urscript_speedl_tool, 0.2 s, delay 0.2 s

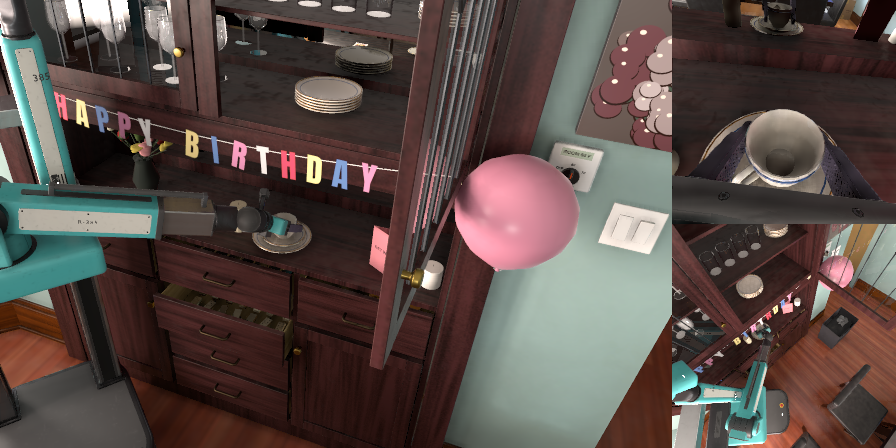R -97 1030 1465, 36 56 75, 90 0 -44, 83. Camera 1948, 4 57 82, 100 -6 0

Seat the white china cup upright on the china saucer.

speedl(in_tool([-0.003, 0.000, 0.004, 0.00, 0.00, 0.00]), a=5)
rq_move(40)
